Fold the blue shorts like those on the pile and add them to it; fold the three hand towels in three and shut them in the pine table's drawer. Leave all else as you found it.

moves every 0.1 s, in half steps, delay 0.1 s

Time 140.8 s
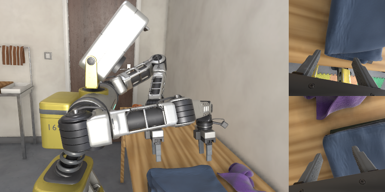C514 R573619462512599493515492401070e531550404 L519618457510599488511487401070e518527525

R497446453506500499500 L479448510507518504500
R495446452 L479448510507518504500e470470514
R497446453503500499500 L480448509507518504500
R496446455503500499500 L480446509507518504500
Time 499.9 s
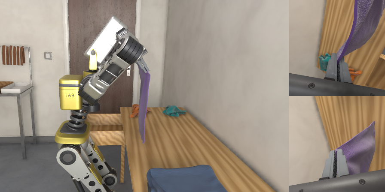C514 R507540532558581509420559488004e487510458 L497540593558581509420558487003e454518655

hold
hold
hold
hold
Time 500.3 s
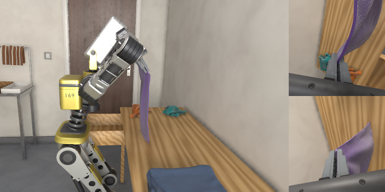C514 R507540532558581509420559488004e487510458 L497540593558581509420558487003e454518655

hold
hold
hold
hold
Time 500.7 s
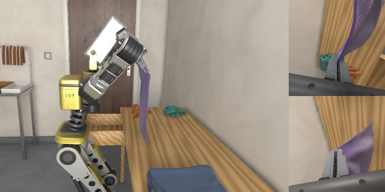C514 R507540532558581509420559488004e487510458 L497540593558581509420558487003e454518655

hold
hold
hold
hold
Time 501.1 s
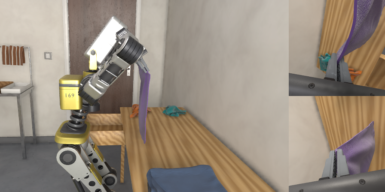C514 R507540532558581509420559488004e487510458 L497540593558581509420558487003e454518655

hold
hold
hold
hold
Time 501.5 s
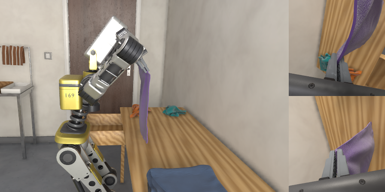C514 R507540532558581509420559488004e487510458 L497540593558581509420558487003e454518655

hold
hold
R487510499501500498500 L487510499500502496500
R476520497500500496500 L474522496
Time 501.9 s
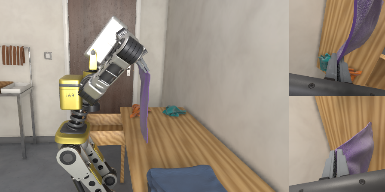C514 R506541532559580509421559488004e487510458 L496541593558581509420559488003e453518656

R470524495500500496500 L470526495502500494500
R476524497 L476524497500500496500
R511522502 L511522502
R547520508 L548520507e511514505
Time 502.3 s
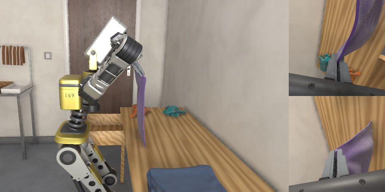C514 R502546532561579509422561488004e487511457 L493546592561579509422562488003e452519657

R567520510501500503500 L567520510499500502500
R567518510 L567518510
R565518510501500503500e519518503 L563516509502500501500
R565518510 L566518509501500503500
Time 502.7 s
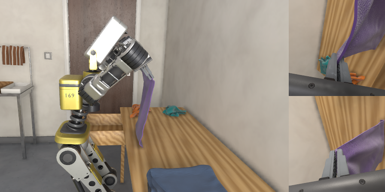C514 R518551534558581509420559488004e493516458 L509551595559580509421560488003e457523657

R566518509 L566518509
R563518509499500502500 L565518510
R556526509 L557526508500502500500
R550534508 L548534507
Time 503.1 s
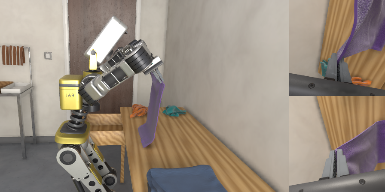C514 R530555536558581509420558487004e497520460 L521555596558581509420559488003e463527657

R546538506502500501500 L546536506500500500500e515514498
R543538506 L544536505499500502500e515512495
R543536506501500503500 L545538507
R545536507 L545538507
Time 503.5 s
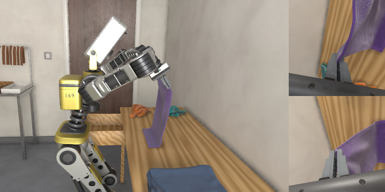C514 R541564538556582509419557487004e501525461 L532564598557582508419557488003e466531656

R545538507 L545538507500500500500
R545538507499500502500 L544536505
R546538506 L544536505501500503500
R545538507501500503500 L545538507
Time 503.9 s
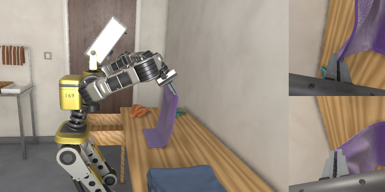C514 R550571539556583509418556487004e505530464 L541571599556583508418556488003e471535655

R542538505e513516513 L542538505
R537538505 L537538505500500500500
R535538505 L535538505
R535540505499500502500 L536540506499500502500
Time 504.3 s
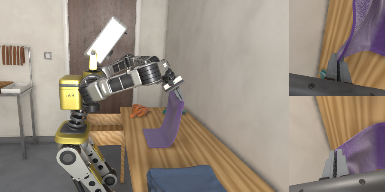C514 R558580541555583509418556487004e508534466 L549580600555583508418556487003e475539653

R535538505 L537540505
R536538506501502503500 L536538504e516512489
R535540505 L535538505e515510488
R536540504 L535538505500500500500
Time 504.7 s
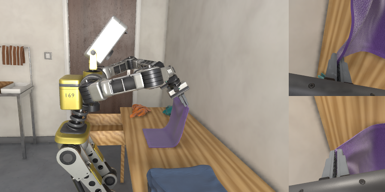C514 R567590542553584508417554487004e511539470 L558589602554584508417555487003e479542651

R537538505 L535540505501500503500
R536538506 L536538504
R535540505501500503500 L536540506
R533536504 L535536505
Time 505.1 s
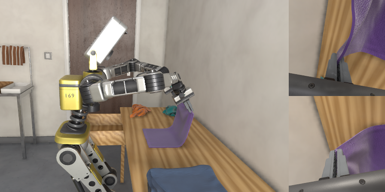C514 R574597543553585508416553487004e513544474 L565597603553584508417554487003e483547647

R521522504 L521522504
hold
hold
R498498499 L498498499499500502500
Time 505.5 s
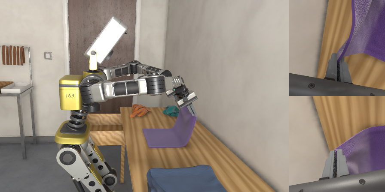C514 R577600544553585508416553487004e514546476 L567600603553584508417554487003e484548646

hold
hold
L500500500
hold
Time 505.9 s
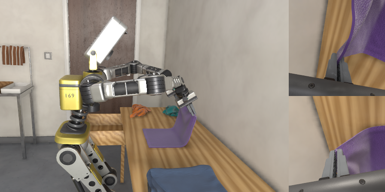C514 R577600543553585508416553487004e514546475 L567600603553585508416553487003e484548646

hold
hold
hold
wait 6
R512516503 L514514504500502500500
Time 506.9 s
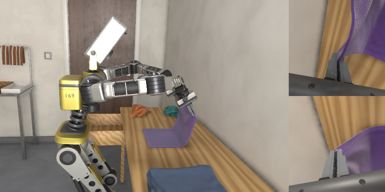C514 R577600543553585508416553488004e514546475 L568600603553585508416553487003e484548646

R525532506 L526530507
R528540508499502502500 L532540509
R528536508 L531538510500502500500
R528534508 L530536509
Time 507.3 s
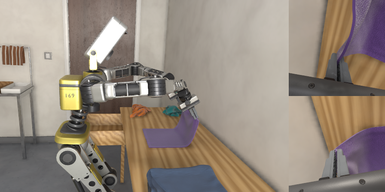C514 R583608545552585508416553488004e516551480 L575608605552585507416553488003e487553644

R527536506 L530536509500502500500
R517534504 L520534506
R508534503 L510532504
R503530502 L503530502e502508497
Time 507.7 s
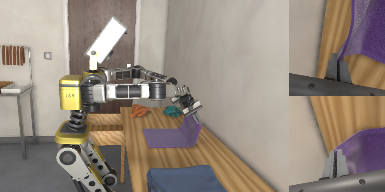C514 R586614546552585508416553488004e517555484 L578614607552585507416553489003e489557641

R499532502500502500500 L499532502
R483530501 L484532499
R466530497499500502500 L466530497501500503500
R460528496 L459528498
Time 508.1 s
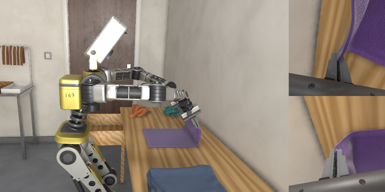C514 R583621546552585507416553488004e517557483 L575621606552585507416553489003e488559643

R458528495500500504500 L459528498501500503500
R462528497 L462530497
R467528496 L466528497499500502500
R469528497499500502500 L467526496
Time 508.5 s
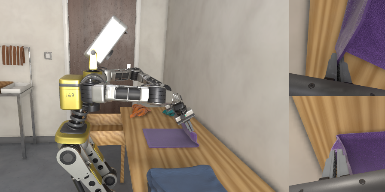C514 R574628545551586507415551488004e516559479 L566628606551586507415551488003e485561647

R469528497e499502494 L468528498500500504500
R467528496501500503500 L468528498e491506511
R469528497501500503500 L469528497e491500511
R472528496 L473526494e492504509
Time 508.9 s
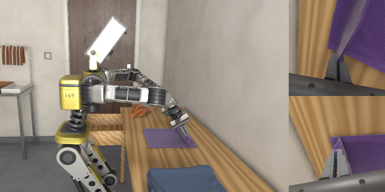C514 R568633544550586507414550488004e516560478 L560633605550586507414550488003e483562649

R475526498 L476526497
R479524499 L479526499
R481526497 L479526499
R479526496 L478526498
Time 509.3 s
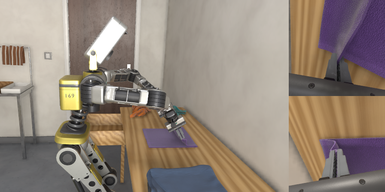C514 R563639544550587507414550488004e516563477 L555639604550587507414550488003e482565650

R478524498 L478524498
R482520498 L482520498
R487518499 L487518499
R489518498 L489516498
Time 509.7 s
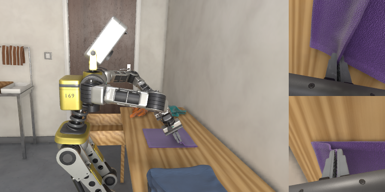C514 R559644544550587507414550488004e516566476 L551644604550587507414550488003e481567651

R489516498 L489516498
L493510500
R498502499
hold
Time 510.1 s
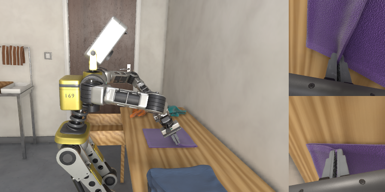C514 R558646543550587507414550488004e516567476 L550646604550587507414550488003e481569651

hold
R499500502500502500518 L498498499500500500519
R496500502500502500526 L498498499500500500527
R493494500 L496494500
R491490499 L491490499
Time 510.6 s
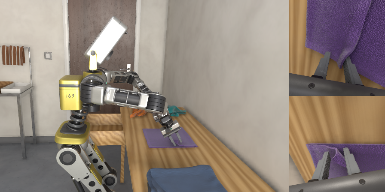C514 R557646543550587506414550488030e516567476 L549645604550587507414550488030e480568652

R489488498 L488488497
R487488499500500500504 L488486497499500502504
R482480498501500503500 L482480498500502504500
R475472498498500506500 L473472497501500506500
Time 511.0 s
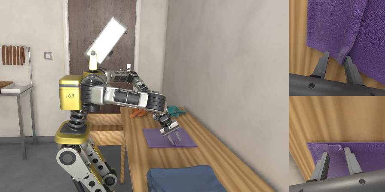C514 R555643543549587507414550489034e515565474 L547642603549587506414549488034e479567653

R469468497498500506500 L471468498500500507500
R465468495499500509506e499472487 L467468496499500509506
R448470493499500516500e497472486 L447470494498500515500e492486505
R427474492498500522500e495476485 L425474495496500521500e481476519
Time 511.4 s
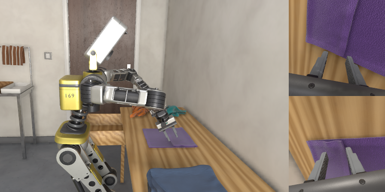C514 R547636542544590506411544488040e515559472 L539636602544590506411544488040e476562656

R415476488496500526500e495490490 L413476495497500524500e478474519
R415478488496500526500e495482485 L414478493498500525500
R424500489497500524500 L423500494497500524500
R435522490498500522500 L435522494497500524500
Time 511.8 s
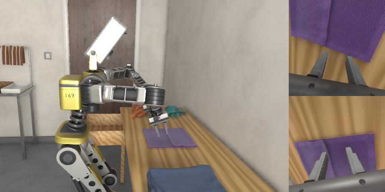C514 R530631540527596504405528487040e514556469 L522631601528596504405528488040e472558660

R439534492498500522500 L438534496498500522500
R443530492497500519500 L444530495497500519500
R465518495497500512500 L464518496499500513500
L487506499
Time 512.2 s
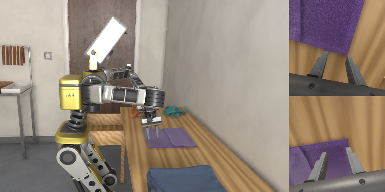C514 R517637538513599502402513487040e514560468 L509637600513599501402513487040e471561660

R500502500
hold
R500502500 L503502499
R500512500 L503514499
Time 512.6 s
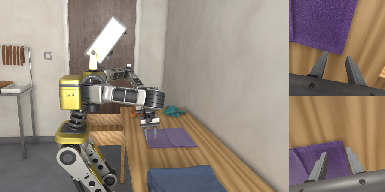C514 R517638538512599501402512487040e514560468 L508637600512599502402512487040e471561660

R500524500 L501526498
R501530498 L500532500
R501530498 L500532500498498499500
R500530500503500499500 L501530498
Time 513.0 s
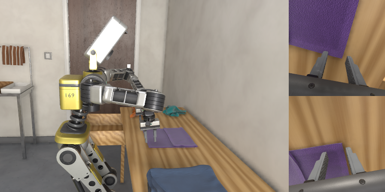C514 R517643537512599501402512487040e514564469 L509644599512599501402512487040e472564660

R500528500 L501528498
R501518498500500500500 L500518500501500498500
R500506500
L500500500
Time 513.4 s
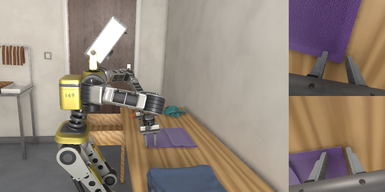C514 R517647537512599502402512487040e514566469 L509648599513599502402513486040e472566659

hold
hold
R500502500 L500502500
R500504500 L500506500
R502506501 L502506501
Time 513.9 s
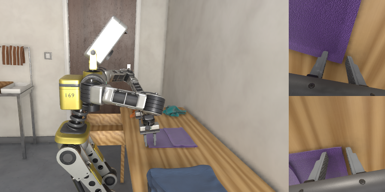C514 R517648537512599502402512487040e514566469 L509648599513599502402513486040e473567659

R502506501 L502506501
R500506500 L500506500
R500506500 L500508500
R500504500 L501506498
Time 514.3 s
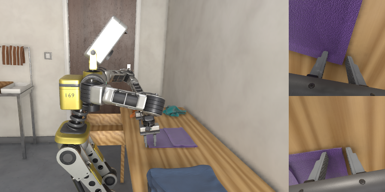C514 R517649537512599502402512487040e514567470 L509649600513599502402513486040e473567659

R501504498 L501506498
R503506499
R503506499
hold
hold
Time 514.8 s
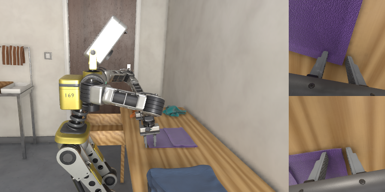C514 R517650537512599502402512487040e514568470 L509650600512599502402512486040e473568658

hold
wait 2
R503504499501500498480 L501506498500500500480
hold
R500502500500500500497 L503504499
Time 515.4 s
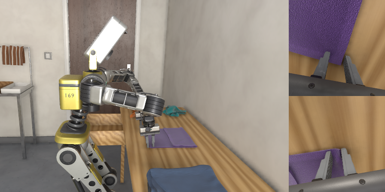C514 R517650537512599502402512487018e514568470 L509650599512599502402512487020e473568658

R500502500500500500490
hold
R500504500500500500509 L502504501
hold
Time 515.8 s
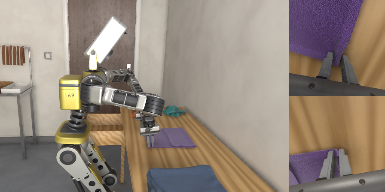C514 R517650537512599502402512487020e514568470 L509650599512599502402512486020e473568658

hold
R500504500500500500490 L502504501500500500490
R500504500500500500490 L502506501500500500490
R501504498500500500494 L502504501500500500494
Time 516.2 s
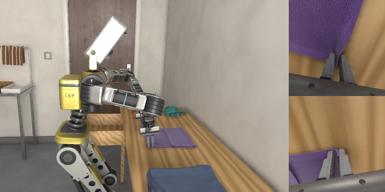C514 R517650537513599502402513487011e514568470 L509650599512599502402512487010e473568658

R500504500499500502495 L500504500500500500495
R498506499
hold
L499506502
R498504499 L499506502499500502490
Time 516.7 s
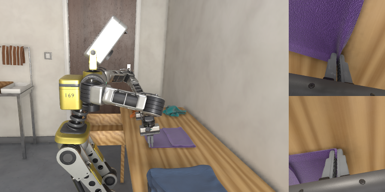C514 R517650538512599502402513487004e514568470 L509650599513599502402513487005e473568658

hold
hold
hold
hold
hold
hold
hold
L497504501
L497506501
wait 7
L497504501
hold
L499506502
hold
hold
hold
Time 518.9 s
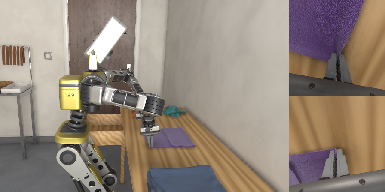C514 R517650538512599502402513487004e514568470 L509650599513599501402513487004e473568658

R498506499
hold
R498504499
hold
hold
hold
hold
hold
hold
hold
hold
hold
R498506499
hold
R498504499
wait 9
R501494498 L499494502
R503484499 L499484502
R504476500 L502476501
R504472500 L503472499502500501500
R513470501498500499500 L512468500
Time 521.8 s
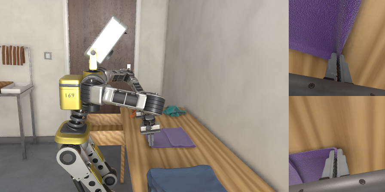C514 R518646537512599502402512487004e514565469 L509646600512599501402512487004e473566659

R522466502499500497500 L521464501501498498500
R526462504 L526462504500498496500
R525460502499500497500 L526462504500500496500
R525462502499500497500 L527462503
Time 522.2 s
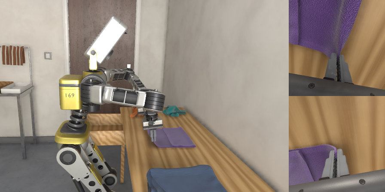C514 R522638538513599502402513487004e514561468 L514638600514599502402514486004e473562659

R527464503500500496500 L527464503499500497500
R533470504500500496500 L531470503500500496500
R539476506500500496500 L539476506502500494500
R542480505500500496500 L542480505
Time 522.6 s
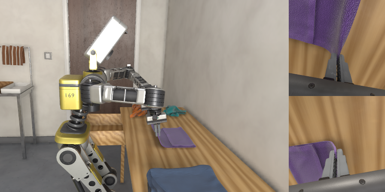C514 R529631539516599502402516487004e514557468 L520631601516599502402516486004e474559658

R542480505500500496500 L542480505500500496500
R541480507500500496500 L542480505502500494500e512486489
R539480506500500496500 L540482504502500494500
R525488502 L527488503
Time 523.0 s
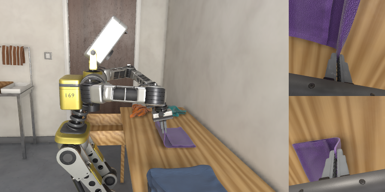C514 R538627540519598502403519487004e514556470 L529627602519598503403520487004e476557656

R509496501
R500500500501500498500
hold
hold
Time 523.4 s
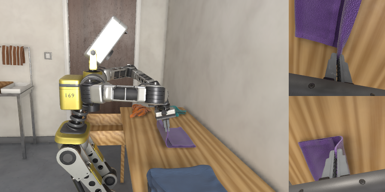C514 R540625540520598503403521487004e514556470 L531626602520598503403520487004e477557656

R500502500
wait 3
R503500499 L502500501
R518500502 L518500502499500497500
R536500504499500497500 L536500504
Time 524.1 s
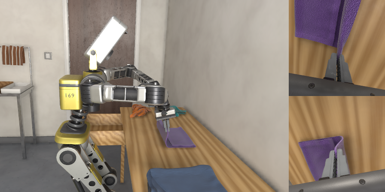C514 R541626540521598503403521487004e514556470 L532626602520598503403521487004e477557655

R544502505500500496500 L544502505500500496500
R546502506 L546502503
R544500505500500496500 L546500503500500496500
R543502506e504500517 L544502505500500496500
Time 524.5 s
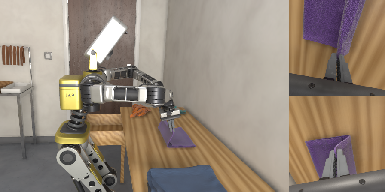C514 R550626541522597503403523487004e515557473 L541626603522597503403523487004e481558652

R539510506500500496500e504502517 L540510504500500493500
R537518502500500496500 L536518504
R534524503500500496500 L536522504500500496500
R536524504502500494500 L536524504502500494500
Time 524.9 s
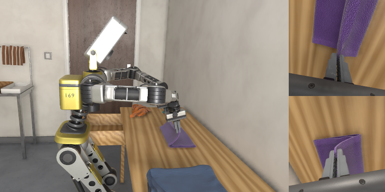C514 R558629542525597503404525487004e516559477 L550629604525597503404526487004e484560649

R536522504502500494500 L536522504502500494500
R531522503500500496500 L531522503502500494500
R527522503500500496500 L527522503e512508484
R522524502500500496500 L521524504500500496500e511506486
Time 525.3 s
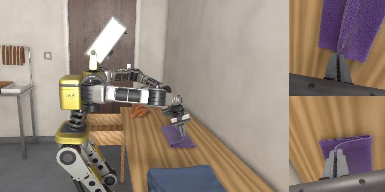C514 R566634543529596504405529487004e516562480 L557634605529596504405529487004e486563645

R519524503500500496500 L521522501500500496500
R518522502500500496500 L518522502500500496500
R518522502 L518522502500500496500
R518522502500500496500 L518522502500500496500
